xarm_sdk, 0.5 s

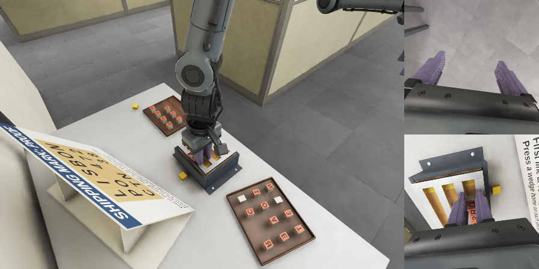R 83 -626 88, 1 0 -100, -35 -94 0, 19. L 532 -57 217, 0 0 -100, 0 100 0, 94. Camera 257 -915 561, -34 57 -74, 87 50 -2
right.set_servo_cartesian([82.9, -625.9, 87.5, -179.8, -0.2, -20.3])
right.set_gripper_position(169)
left.set_servo_cartesian([531.5, -57.4, 217.0, -180.0, 0.0, -180.0])
left.set_gripper_position(850)

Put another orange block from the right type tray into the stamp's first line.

right.set_servo_cartesian([82.2, -625.1, 86.5, -179.8, -0.2, -20.4])
right.set_gripper_position(305)
left.set_servo_cartesian([531.5, -57.3, 217.2, -180.0, 0.0, -180.0])
